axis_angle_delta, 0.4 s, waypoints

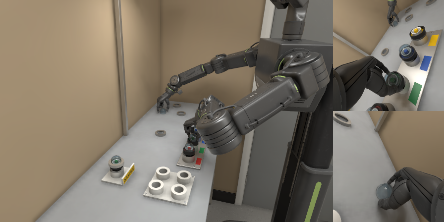R 584 -440 20, 0 0 -100, 86 50 0, 30, tips 13 10 104, 13 69 106, 6 36 62, -8 34 55, -18 32 50. L 381 -11 71, 0 0 -100, -79 61 0, 19, tips 13 -17 104, 13 -61 105, 6 -37 53, -8 -36 47, -18 -35 43. Base. Camera 376 892 547, 13 -92 -37, -99 -14 1

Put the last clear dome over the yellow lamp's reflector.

right rotation: -0.60 0.41 0.69 0.2; gripper: 1.4; thumb: 0.0 1.2 0.0; index: 0.0 -1.2 0.0; middle: 0.0 0.1 -0.1; ring: 0.0 0.0 0.0; little: 0.0 0.0 0.0
left position: 0.0 0.0 0.0; rotation: 0.23 -0.06 0.97 0.4; gripper: 1.9; thumb: 0.0 0.1 0.0; index: 0.0 0.0 0.0; middle: 0.0 0.0 0.0; ring: 0.0 0.1 0.1; little: 0.1 0.1 0.1
base: 0.0 0.1 0.0
